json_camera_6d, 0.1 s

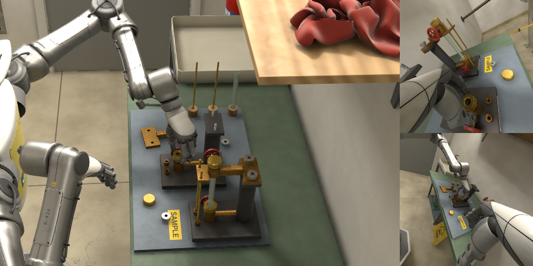R -279 145 1543, -5 73 68, 70 -46 54, 104, tips 9 -10 133, 25 112 135, 7 113 135, -11 113 131. L -65 62 1938, -6 72 69, -63 -56 54, 44, tips 14 -20 134, 26 -80 135, 6 -81 135, -11 -43 71. Base. Camera 1472, 5 -73 -68
{"right": {"position": [-0.279, 0.145, 1.543], "rotation": [-0.712, -0.506, 0.487, 0.701, -0.461, 0.545], "gripper": 0.104, "thumb": [0.009, -0.010, 0.133], "index": [0.025, 0.112, 0.135], "middle": [0.007, 0.113, 0.135], "ring": [-0.011, 0.113, 0.131]}, "left": {"position": [-0.065, 0.062, 1.938], "rotation": [-0.776, 0.402, -0.486, -0.628, -0.564, 0.536], "gripper": 0.044, "thumb": [0.014, -0.020, 0.134], "index": [0.026, -0.080, 0.135], "middle": [0.006, -0.081, 0.135], "ring": [-0.011, -0.043, 0.071]}, "base": [0.000, 0.000, 0.000]}

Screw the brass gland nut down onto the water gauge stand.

{"right": {"position": [-0.279, 0.145, 1.544], "rotation": [-0.712, -0.506, 0.487, 0.701, -0.461, 0.545], "gripper": 0.104, "thumb": [0.009, -0.010, 0.133], "index": [0.025, 0.112, 0.135], "middle": [0.007, 0.113, 0.135], "ring": [-0.011, 0.113, 0.131]}, "left": {"position": [-0.064, 0.063, 1.938], "rotation": [-0.465, 0.590, -0.660, -0.884, -0.355, 0.305], "gripper": 0.044, "thumb": [0.013, -0.020, 0.134], "index": [0.026, -0.081, 0.136], "middle": [0.006, -0.080, 0.135], "ring": [-0.011, -0.044, 0.070]}, "base": [0.000, 0.000, 0.000]}
